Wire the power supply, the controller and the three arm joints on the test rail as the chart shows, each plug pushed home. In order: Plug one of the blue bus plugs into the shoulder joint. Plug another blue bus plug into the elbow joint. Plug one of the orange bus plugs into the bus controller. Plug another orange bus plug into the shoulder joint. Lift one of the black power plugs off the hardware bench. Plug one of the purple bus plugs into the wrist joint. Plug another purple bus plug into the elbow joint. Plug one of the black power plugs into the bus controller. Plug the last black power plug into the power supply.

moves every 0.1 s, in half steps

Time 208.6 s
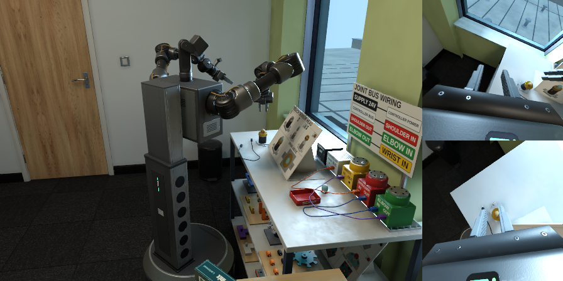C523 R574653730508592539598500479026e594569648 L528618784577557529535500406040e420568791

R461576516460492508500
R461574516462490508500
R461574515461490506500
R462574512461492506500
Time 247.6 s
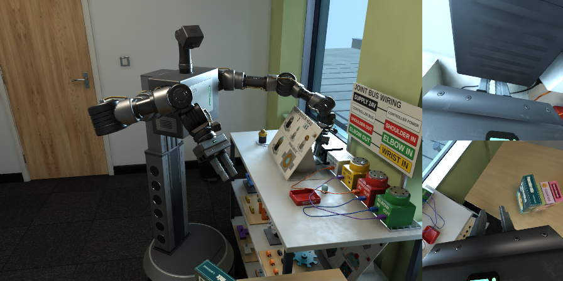C523 R509622466551573454433500426029e416580490 L637693654484599499511500401012e596600680

L511498500
L503498501
L500498500
L498498501
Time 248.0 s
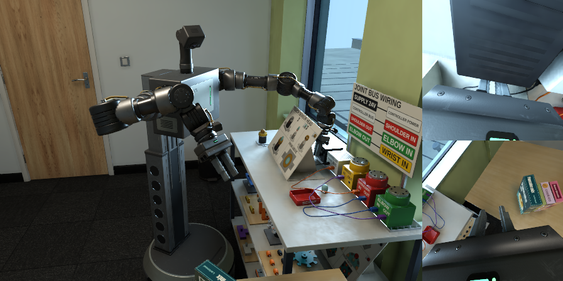C523 R510622466551573454433500426029e416580490 L637693654486599499511500401012e596599682

hold
hold
L504498500
L511498500
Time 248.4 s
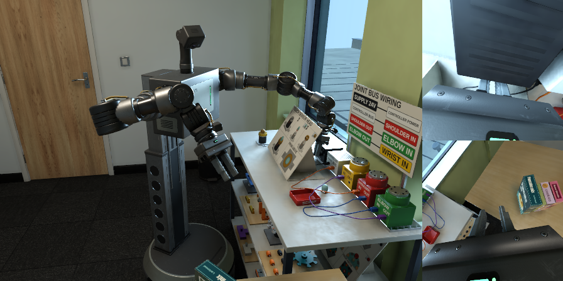C523 R510622466551573454433500426029e416580490 L637693654486599498511500401012e596599682

L513500501
L516500502
hold
hold
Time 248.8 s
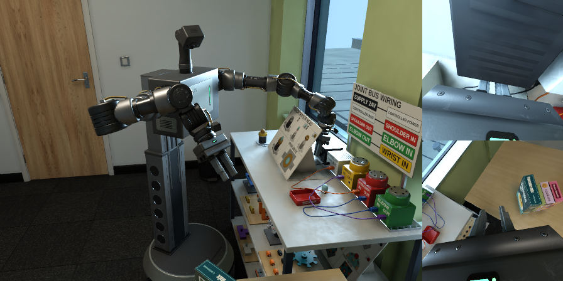C523 R509622466551573454433500426029e416580490 L638693654485599499511500401012e596601680

L509500501
L503500501
hold
hold
